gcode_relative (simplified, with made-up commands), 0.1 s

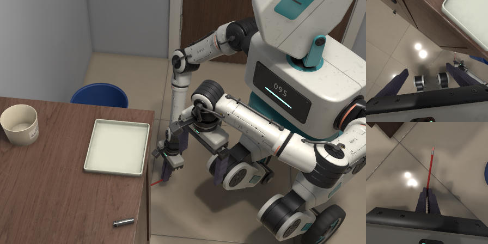R 237 -377 85, 16 -1 -99, -17 -99 -1, 5. L 440 4 772, 0 0 -100, 0 -100 0, 128. Camera 1054 583 1928, -44 -47 -76, -76 64 4

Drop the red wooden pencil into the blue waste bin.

T1 G91 G1 X0.0 Y-3.5 Z20.5 A-0.1 B0.0 C-2.3 S0.0
